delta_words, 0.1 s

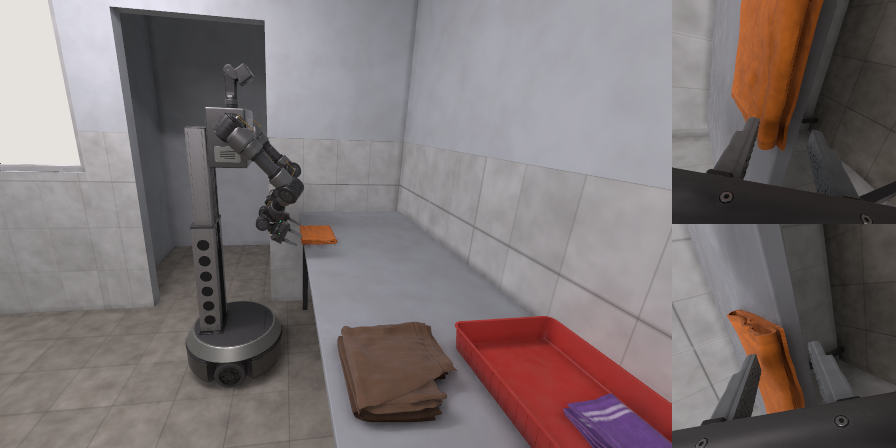R -185 618 1636, 87 47 13, -47 88 -7, 48. L -218 619 1843, 87 47 14, -47 88 -7, 48. Base. Camera 638, 1 30 95, 100 -4 0

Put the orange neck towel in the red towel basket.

R right 13 away 2 L right 13 away 2 tipaway 0
